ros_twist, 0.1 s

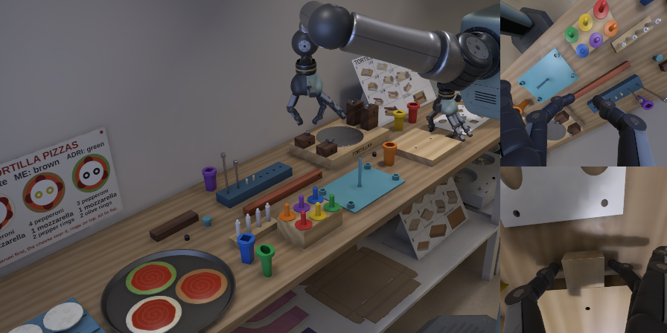R 429 -363 26, 0 -1 -100, -100 0 0, 75, tips 0 -47 145, 23 101 131, 0 46 147, -23 98 133. L 477 348 309, 1 -1 -100, 64 76 0, 26, tips 0 23 145, 23 -102 129, 0 -21 146, -23 -101 130. Base. Camera -544 1423 949, 68 -56 -47, -66 -74 -8

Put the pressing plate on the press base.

right_twist: {linear: {x: 0.000, y: 0.000, z: 0.000}, angular: {x: 0.00, y: 0.00, z: 0.00}}
right_gripper: {position: 0.074}
right_thumb: {thumb_x: 0.000, thumb_y: 0.022, thumb_z: 0.000}
right_index: {index_x: 0.000, index_y: 0.000, index_z: 0.000}
right_middle: {middle_x: 0.000, middle_y: -0.022, middle_z: 0.000}
right_ring: {ring_x: 0.000, ring_y: 0.000, ring_z: 0.000}
left_twist: {linear: {x: 0.000, y: 0.000, z: 0.000}, angular: {x: 0.00, y: 0.00, z: 0.00}}
left_gripper: {position: 0.027}
left_thumb: {thumb_x: 0.000, thumb_y: 0.000, thumb_z: 0.000}
left_index: {index_x: 0.000, index_y: 0.000, index_z: 0.000}
left_middle: {middle_x: 0.000, middle_y: 0.000, middle_z: 0.000}
left_ring: {ring_x: 0.000, ring_y: 0.000, ring_z: 0.000}
cmd_vel: {linear: {x: 0.000, y: 0.000}, angular: {z: 0.00}}
